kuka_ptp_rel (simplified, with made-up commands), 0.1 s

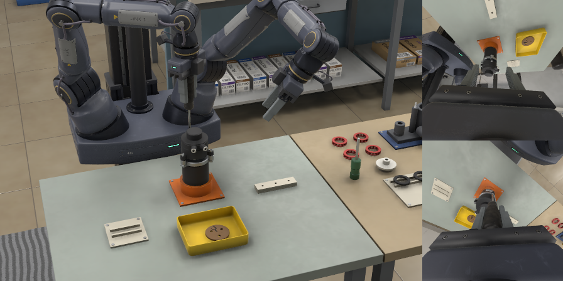R joints -30 33 30 82 -27 87 25, 363 66 282, 0 0 -100, -62 78 0, 29. L joints 26 31 29 65 -2 99 -108, 486 250 269, -20 -54 -82, 94 -34 0, 61. Torso joints 531. Base. Camera 1968 -352 1146, -82 24 -52, 30 95 -2

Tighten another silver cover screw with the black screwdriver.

R: PTP_REL {A1 -1.65, A2 -0.27, A3 -2.57, A4 -0.18, A5 1.22, A6 -0.28, A7 10.46}
R: GRIP(18.6)
